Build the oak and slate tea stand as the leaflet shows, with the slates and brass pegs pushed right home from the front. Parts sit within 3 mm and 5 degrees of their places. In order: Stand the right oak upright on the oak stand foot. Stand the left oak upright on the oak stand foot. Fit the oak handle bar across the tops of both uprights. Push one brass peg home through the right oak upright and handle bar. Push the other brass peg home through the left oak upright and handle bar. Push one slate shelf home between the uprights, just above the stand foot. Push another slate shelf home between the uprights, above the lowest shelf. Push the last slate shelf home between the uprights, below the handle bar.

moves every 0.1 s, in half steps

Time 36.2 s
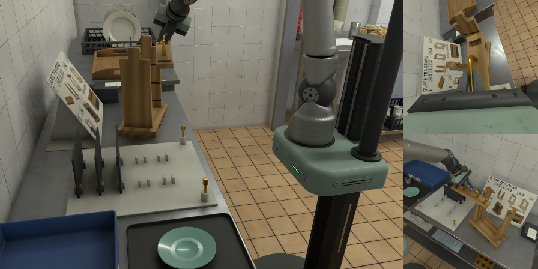C526 R468568563461575554591539513011e578500525

R457450581500506500500
R453454584500508502500
R450460581500510502500
R449468581500510502500
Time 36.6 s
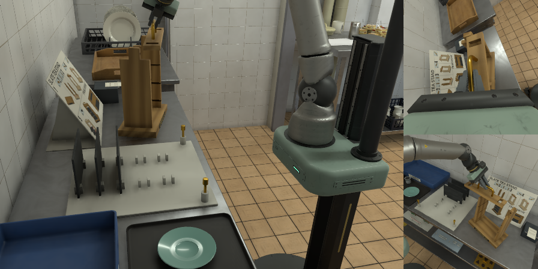C526 R458559581465575556592538507011e568504535

R444478580500510502500
R446496570498512500500
R448510557498512500500
R459520541498510500500
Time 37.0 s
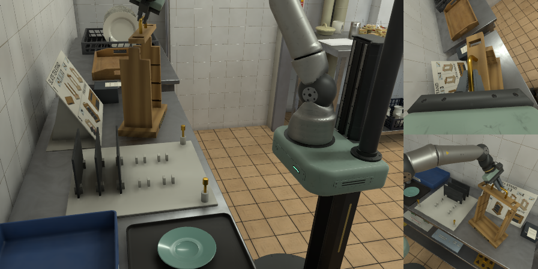C526 R445558598470576558592538497011e553512546

R473524525497506503500
R488520511
R497512503
hold
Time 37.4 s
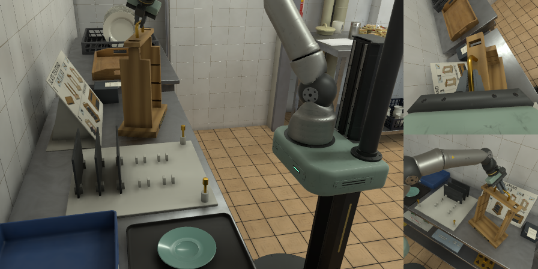C526 R443562600470576557592540495011e549515548

hold
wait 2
R500500500
hold
hold
